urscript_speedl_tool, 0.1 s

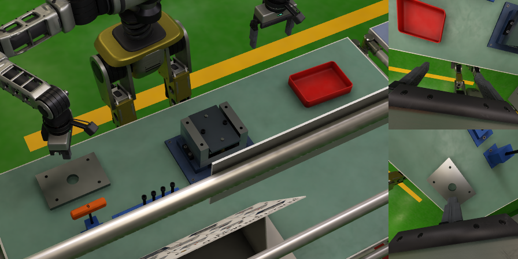R -307 1302 902, 0 100 0, 2 0 -100, 0. L 247 1241 1281, 0 100 0, -89 0 -46, 110. Base. Camera 2374, 2 80 60, 100 -2 0

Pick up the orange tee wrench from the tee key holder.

speedl(in_tool([0.122, 0.180, -0.095, 0.03, -0.01, 1.36]), a=5) # right
rq_move(236) # right
speedl(in_tool([0.000, 0.000, 0.000, 0.00, 0.00, 0.00]), a=5) # left
rq_move(0) # left
set_base([0.000, 0.000, 0.00])
